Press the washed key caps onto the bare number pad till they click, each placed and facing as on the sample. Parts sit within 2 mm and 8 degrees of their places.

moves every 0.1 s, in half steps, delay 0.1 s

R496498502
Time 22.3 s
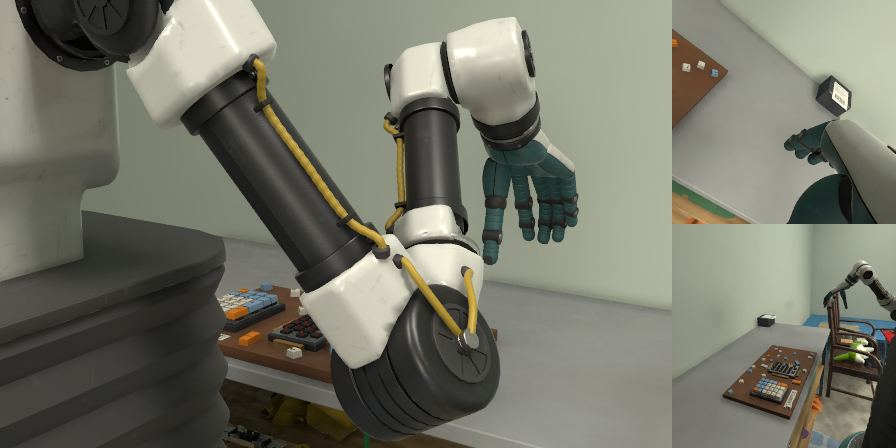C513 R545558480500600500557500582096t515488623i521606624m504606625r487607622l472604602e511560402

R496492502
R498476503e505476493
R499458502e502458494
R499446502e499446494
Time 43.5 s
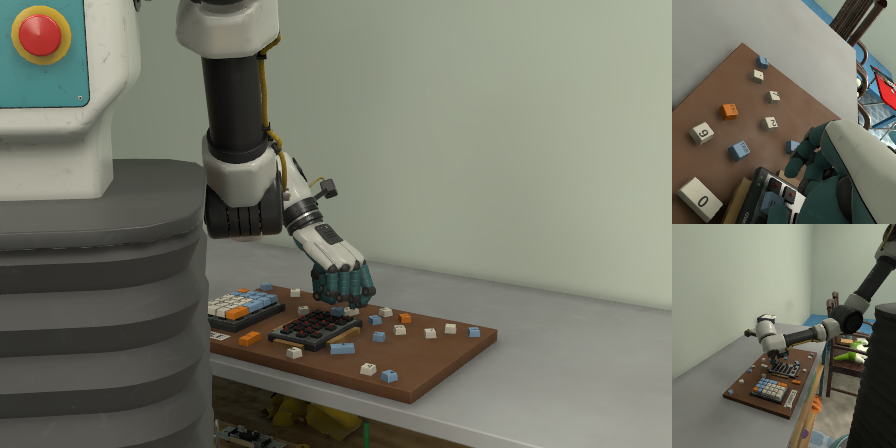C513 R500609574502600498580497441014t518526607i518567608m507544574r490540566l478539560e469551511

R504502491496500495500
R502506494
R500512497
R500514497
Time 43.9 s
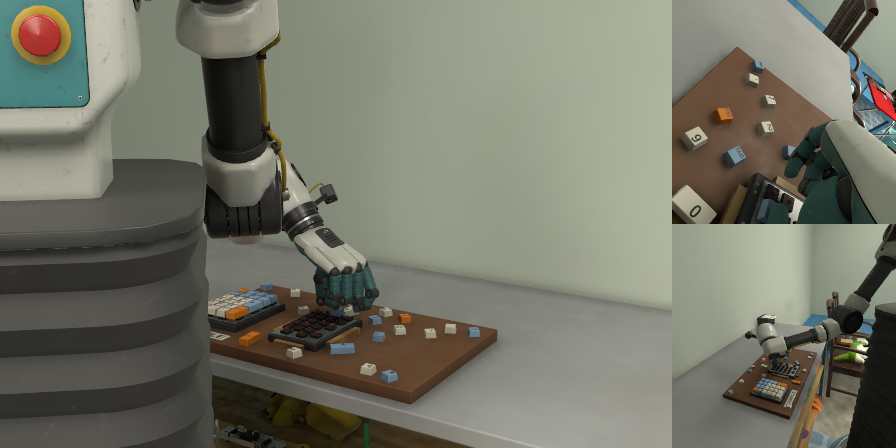C513 R501610573505600497580494441014t517526606i518567608m507544574r490540566l478539560e469551511

R500518497
Rt501500501
Rt501499502
hold
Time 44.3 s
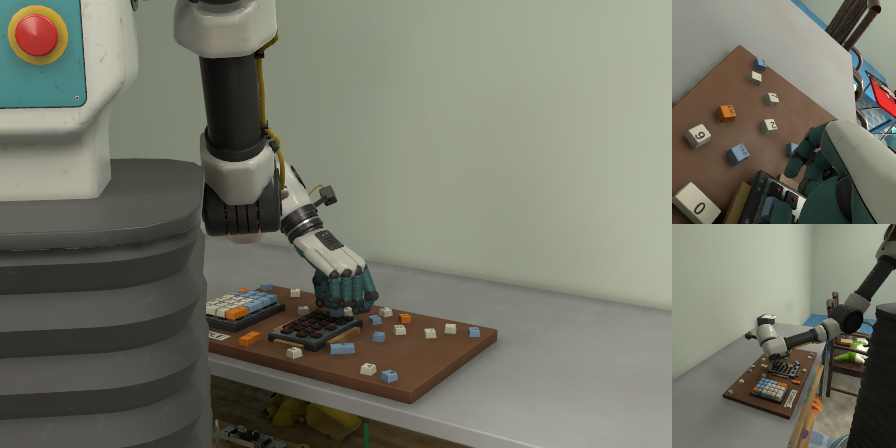C513 R501611573504600497580495441013t516528604i518567608m507544574r490540566l478539560e469550511

Rt502498504
hold
R502504494
R502492494t503497504
R506482495t503497504
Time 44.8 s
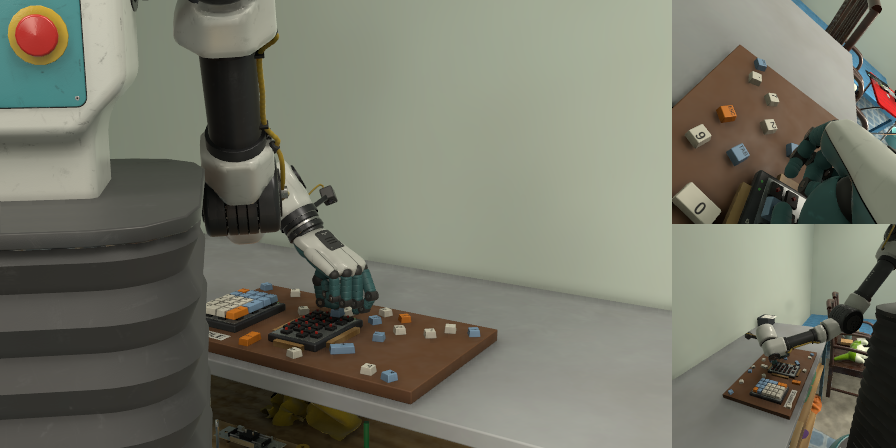C513 R501610573504600497580495441013t516527605i518567608m507544574r490540566l478539560e469551511

R513478495498496499500
R535476492500486500500t500500501
R564482486502472501500t499501499
R595488483502462501500t499502498
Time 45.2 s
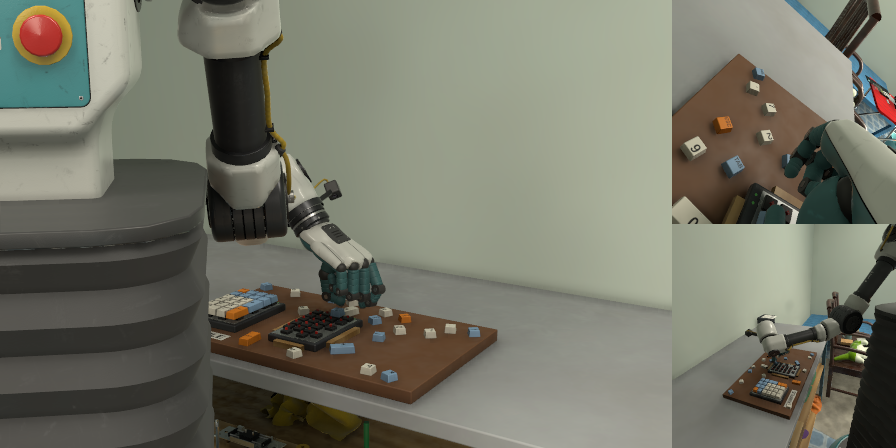C513 R506607572504600497584495446015t519525609i518567608m507544574r490540566l478539560e474553507

R614494480502456504500t499501498
R619498480502454504500
R621504480502452504500
R616516481502452504500
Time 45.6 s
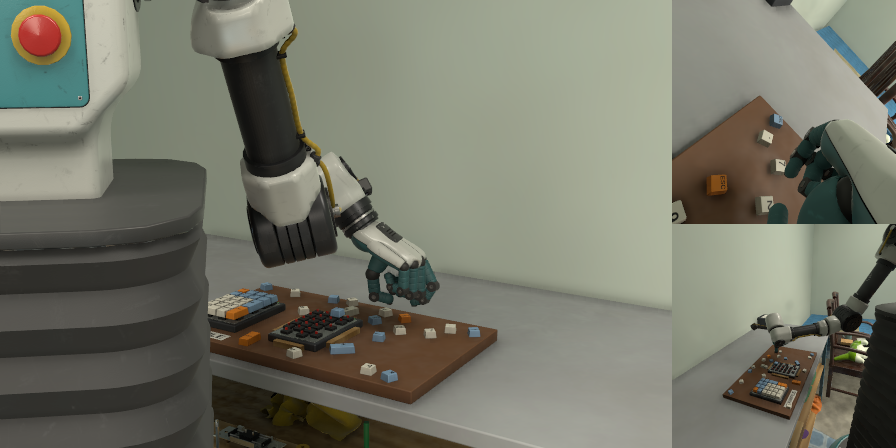C513 R528607568502600499596498473014t518526607i518567608m507544574r490540566l478539560e492556494

R607526482500458503500
R582528487502468501500
R553524491502478501500
R522514496
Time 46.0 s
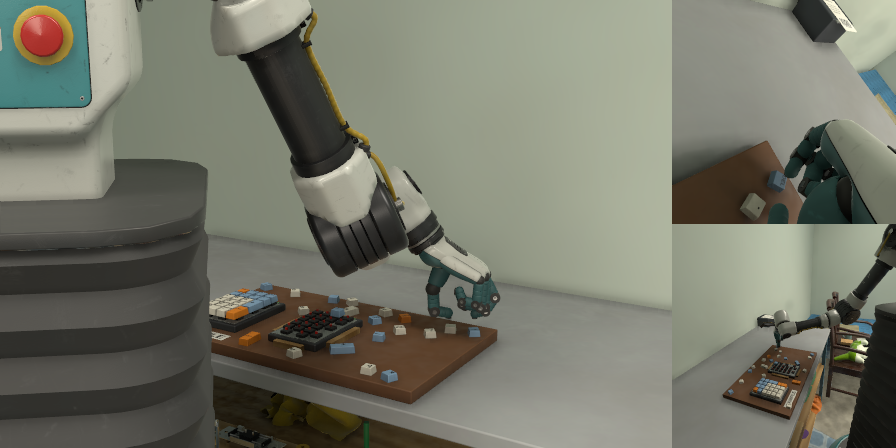C513 R548612566500600499600500499014t517526607i518567608m507544574r490540566l478539560e505553487

R507506497
R498500499501500498500
hold
hold
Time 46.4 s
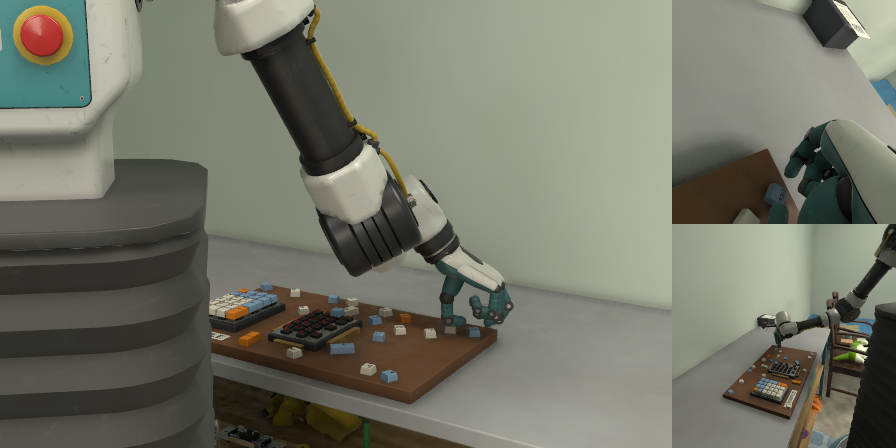C513 R550614565500600500600500502014t517526607i518567608m507544574r490540566l478539560e506553486

R498502499t500505500i500495500
R498508496
R497508498i500495500
Rt500502500i501495500
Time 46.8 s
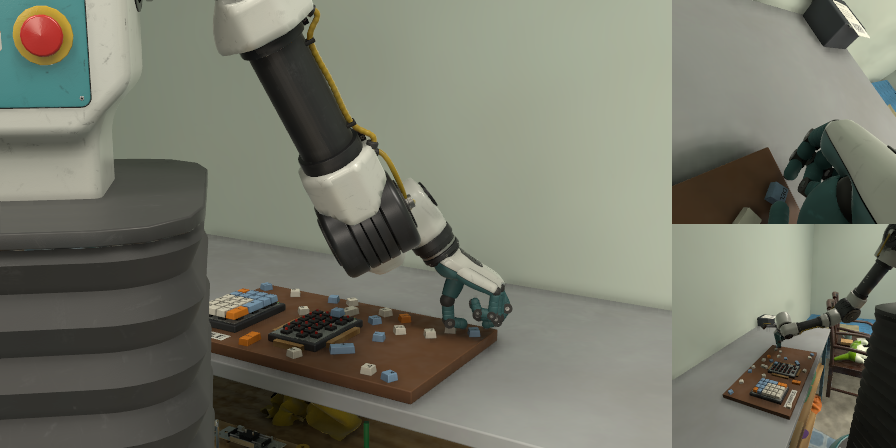C513 R550615565500600500600500502008t517530607i518563608m507544574r490540566l478539560e505554486

Rt500502500i501495500
Rt500502500i501495500
Rt500503500i500495500
Rt500499499i500499499r500500499
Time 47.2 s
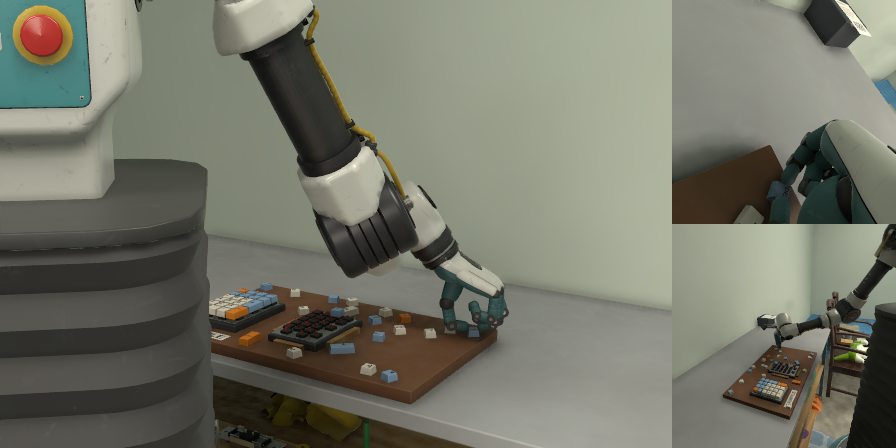C513 R550616565500600500600500502004t517532607i519559609m507544574r490540566l478539560e505554486

Rm500500499l500500499
Rm500500498r500500498
Rt500501500i500499500
Rl501500499
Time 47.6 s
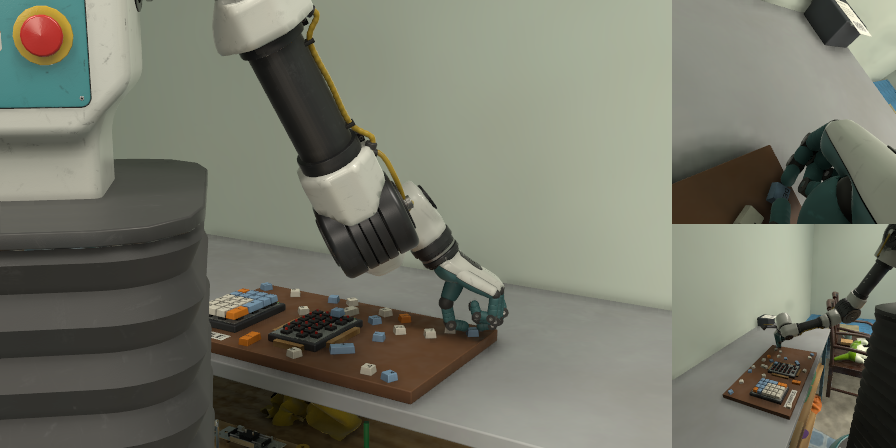C513 R550616565500600500600500502005t517531606i519558608m507544573r490540565l478539559e505554486

hold
hold
R496484499500492500500i500498499
R490472500500484500500
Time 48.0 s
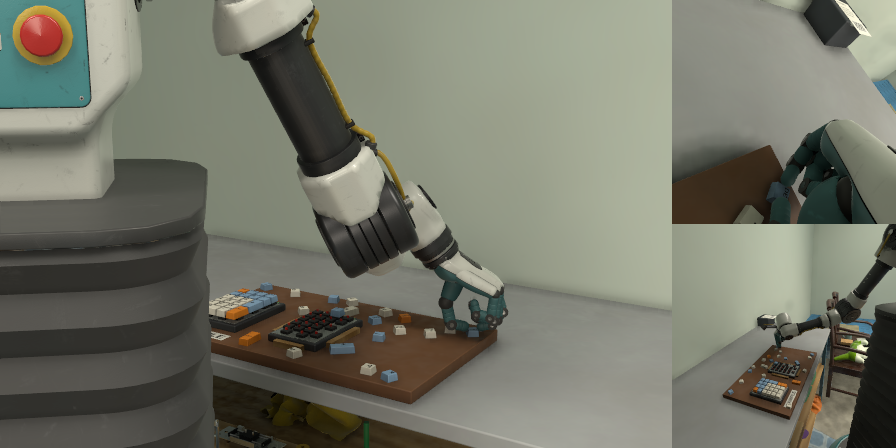C513 R550615565500600500600500503004t517532607i518558608m507544572r491540564l479539558e505554486

R476462503500464500500
R462462505500446500500
R453466508500430500500
R447470509500420500500
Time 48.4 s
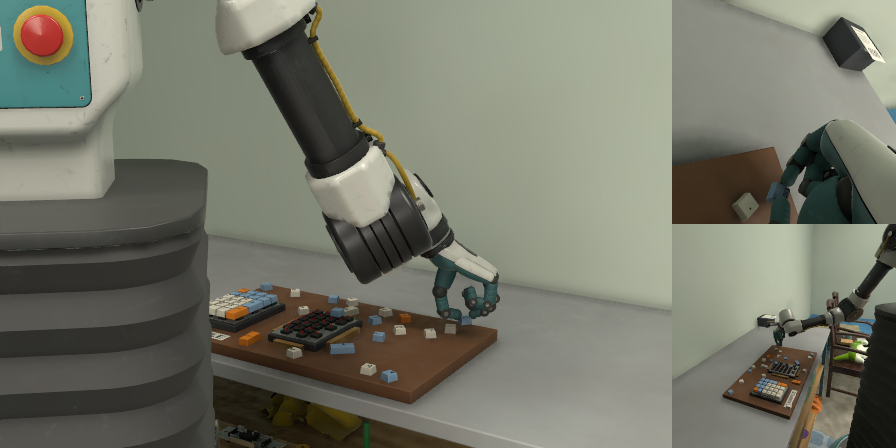C513 R545609566500600500595500530004t517532607i518558608m507544572r491540564l479539558e509553477

R446478511500418500500
R446486511500418500500
R444494510502418501500
R444496510502418501500
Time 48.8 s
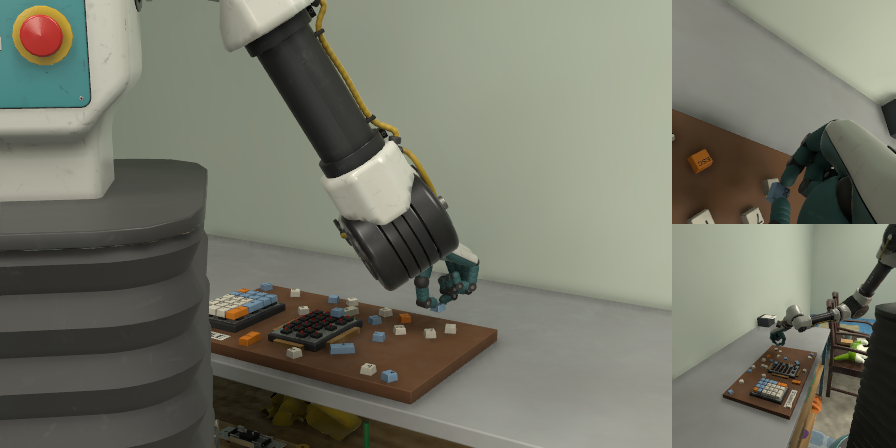C513 R534606568501600499565500576004t517532607i518558608m507544572r491540564l479539558e515551468

R443498512502418501500
R445496513500418500500
R445498513499416502500
R445496513500416503500
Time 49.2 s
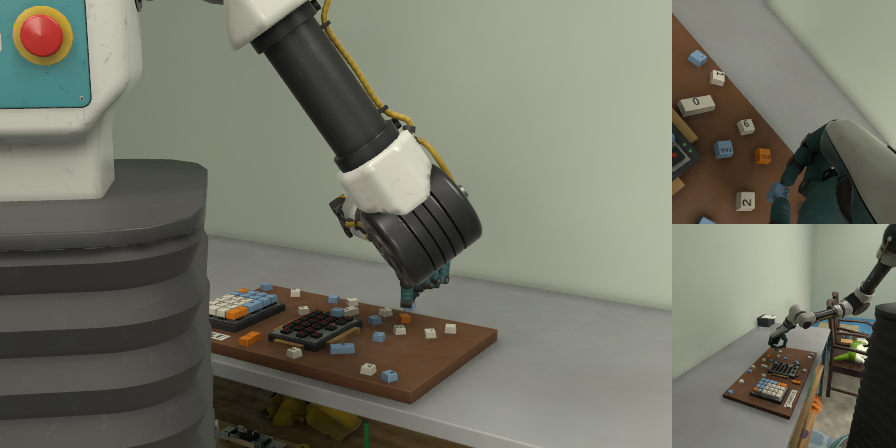C513 R524606570501600500515500599004t517532607i518558608m507544572r491540564l479539558e520548466

R443496512500418503500
R443496512500418500500
R443498512500418500500
R443498512500418503500
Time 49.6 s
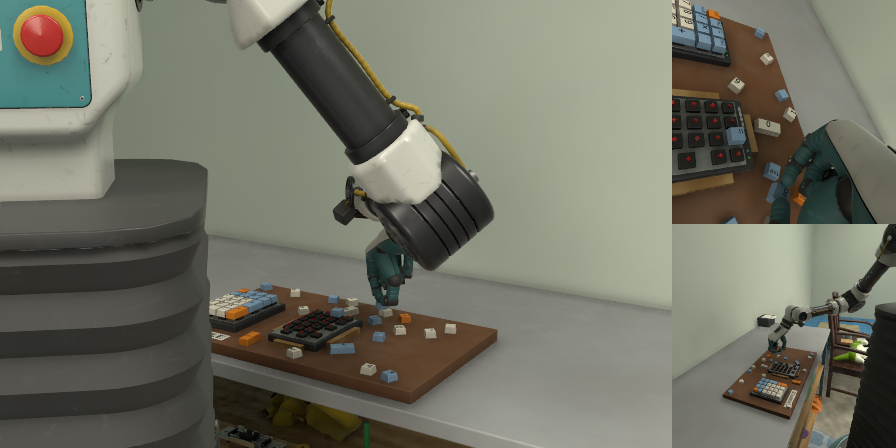C513 R513606572501600500460501592004t517531607i518558608m507544572r491540564l479539558e521546473

R446498511500422503500
R452500510499432502500
R464504506499452502500
R479504502499472502500
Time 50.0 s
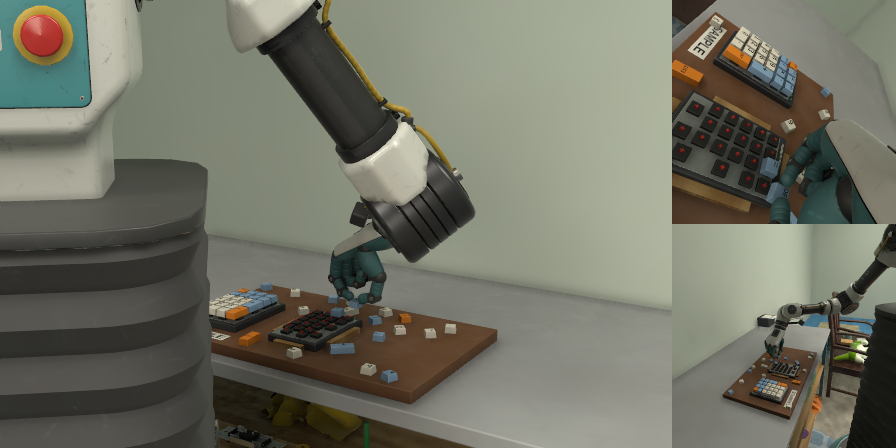C513 R503606574500600500421500562004t517532607i518558608m507544572r491540564l479539558e516548484

R490502500
R496498499500496500500
R498498499
hold
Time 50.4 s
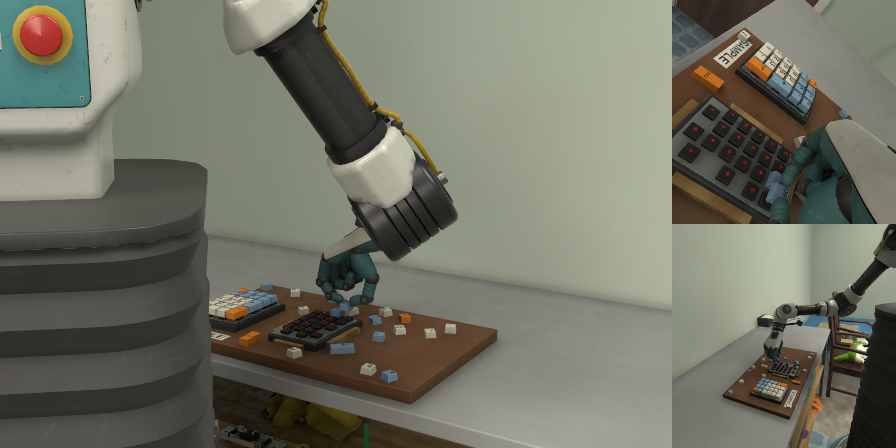C513 R501607574500600500416500555004t517531607i518558608m507544572r491540564l479539558e515548485

hold
R501498498500502500500
R502500497
R501502496
R500504497
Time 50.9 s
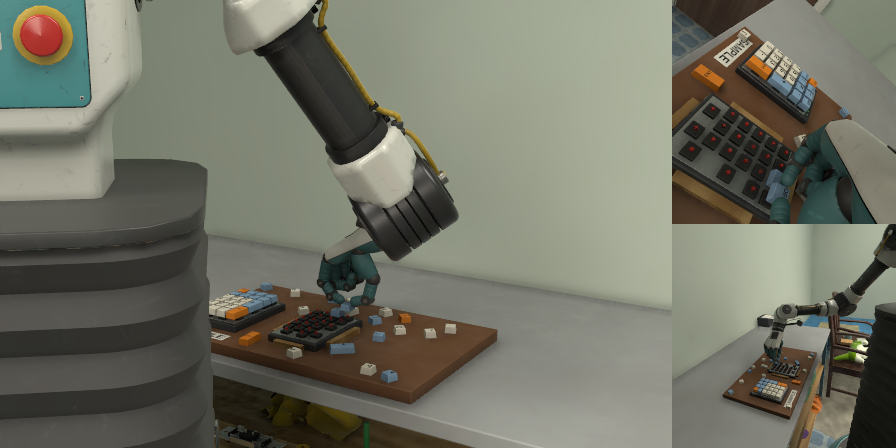C513 R502608574500600500417500555004t517531607i518558608m507544572r491540564l479539558e515548485

R498506499
R498508499
R497506500
R498504499
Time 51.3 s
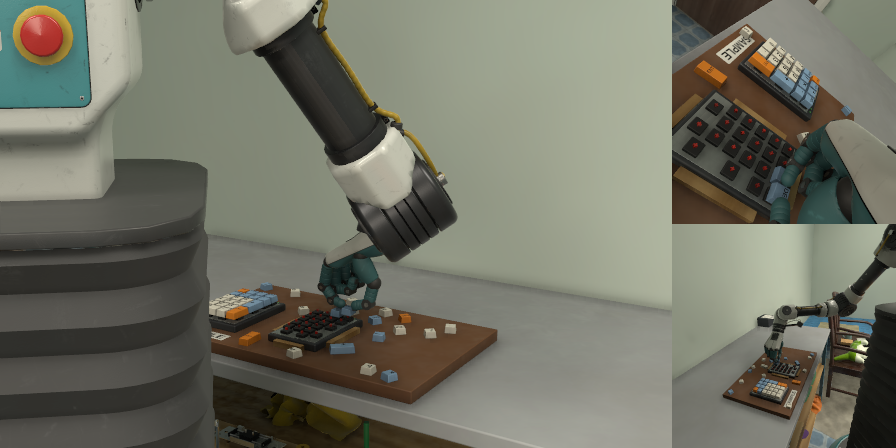C513 R502610574500600500417500555004t517531607i518558608m507544572r491540564l479539558e514549485

hold
hold
hold
Ri500499500
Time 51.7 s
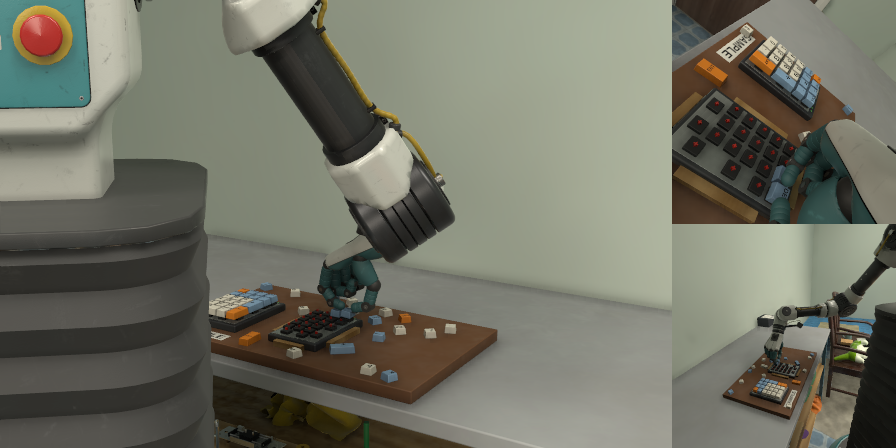C513 R502610574500600500417500555004t517531607i518558608m507544572r491540564l479539558e514549485

R498498499t500499500i500501500
Rt500496500i500503500
Rt499494500i499506500
Rt500496500i499511500m500500501r500500501l500500501
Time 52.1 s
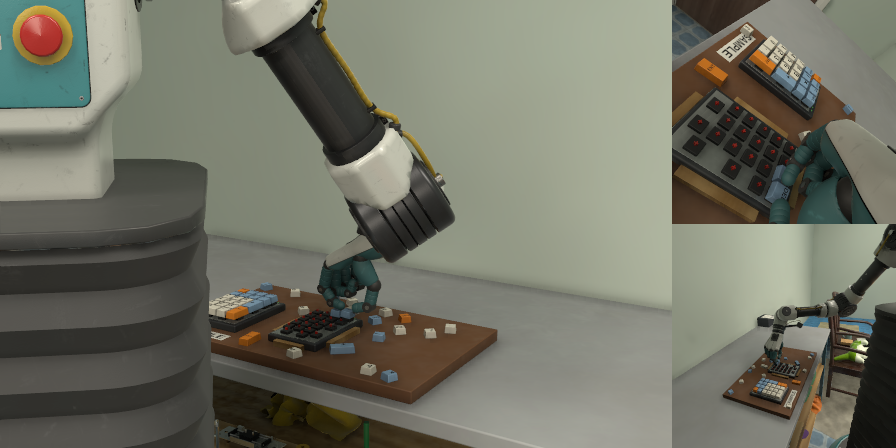C513 R502610574500600500417500555009t517528607i518560608m507544572r491540564l479539558e514549485

Ri498511500
Ri499509500m500500502
Rr500500501l500500501
R498496499
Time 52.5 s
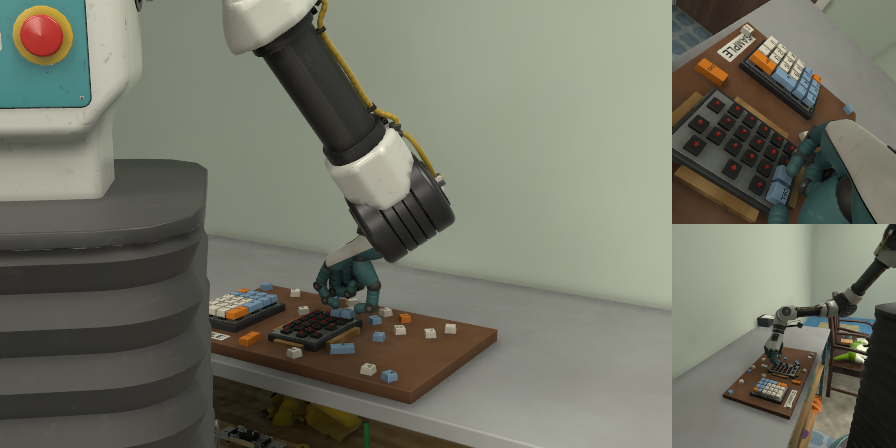C513 R502610574500600500417500555016t517526607i517571607m507543574r491540565l479539559e514549485

R498492499
R498490499i500498501
R498488499i500496500
hold
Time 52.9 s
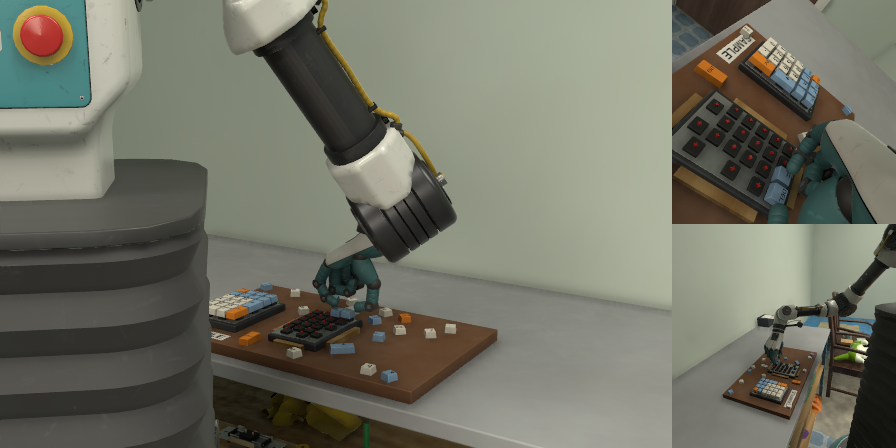C513 R502609574500600500417500555016t517526607i517570608m507544574r491540566l479539560e515548485

hold
Ri500499500
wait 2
R487496508502500504500
R477496516504500508500
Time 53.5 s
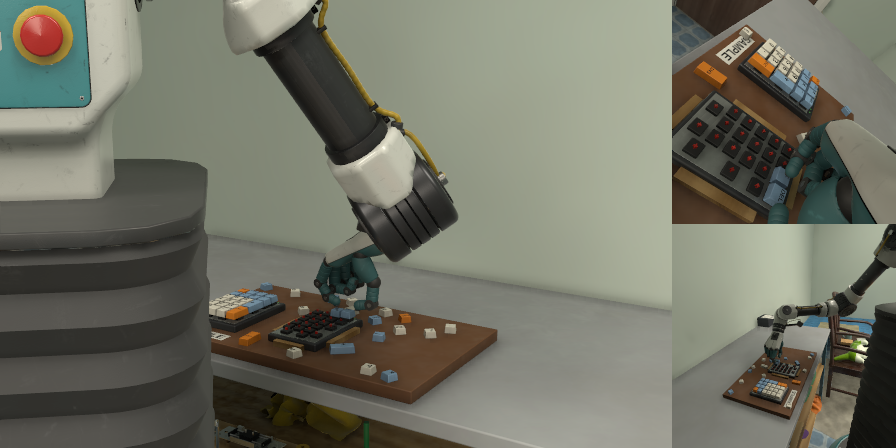C513 R501609574499600500417499555014t517526607i517568608m507544574r491540566l479539560e515548485

R475500514506500509500
R484504509
R492508504
R496510502
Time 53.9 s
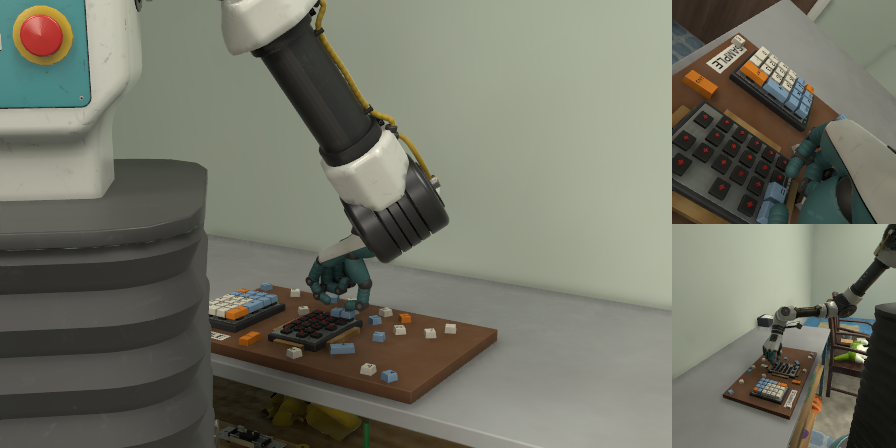C513 R498610577495600503417494555014t517526606i517568608m507544574r491540566l479539560e512549487

R497514498
R497518498
R497516498
hold
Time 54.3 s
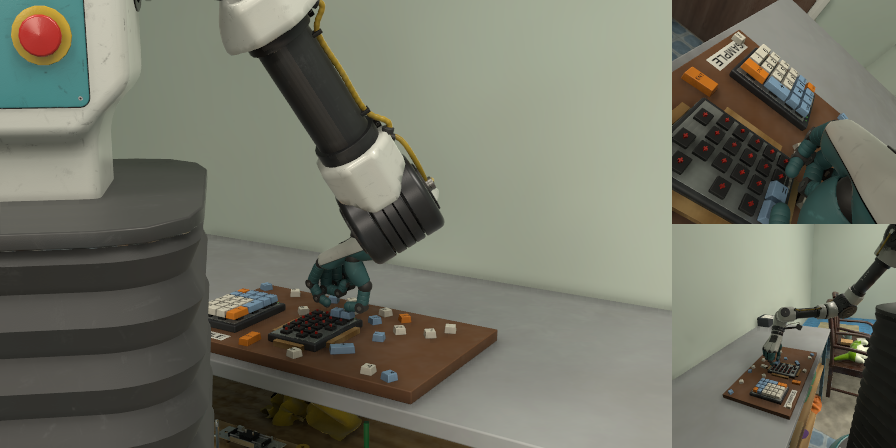C513 R498610577496600503417494555014t517527604i517568608m507544574r491540566l479539560e511550487

hold
R497500498
R497486498t500499503
R501478496t500499503
R507476490500494500500
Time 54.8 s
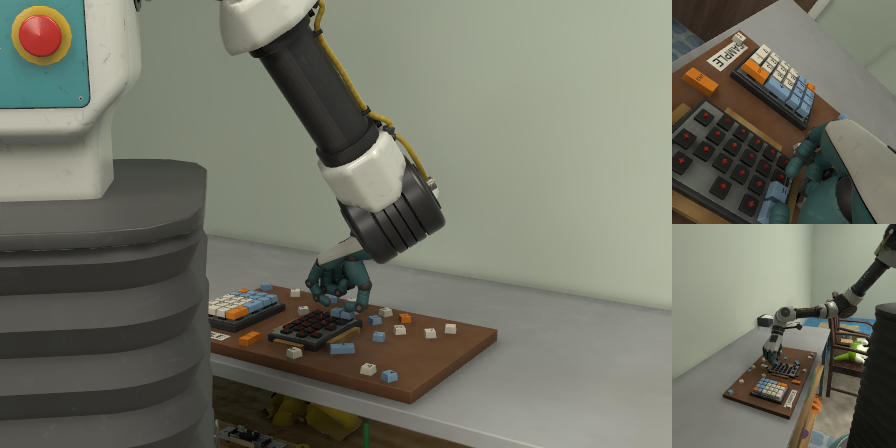C513 R498609577495600503417494555014t517526607i517568608m507544574r491540566l479539560e513549486

R520480478500486497500t500500499
R531486466500480497500t500500499
R542498456498476496500
R548508453498472496500
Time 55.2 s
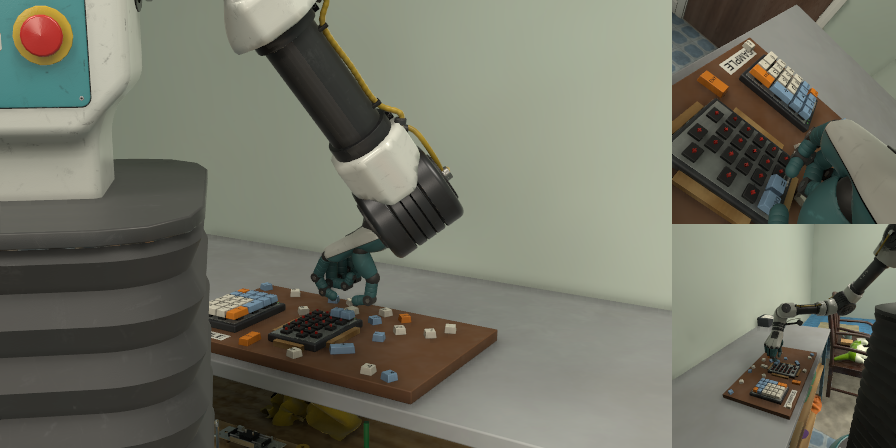C513 R503606572496600502412496547014t517526606i517568608m507544574r491540566l479539560e519545484

R545522453496472495500
R539530459498476496500
R525528471498484496500
R514520483500490497500
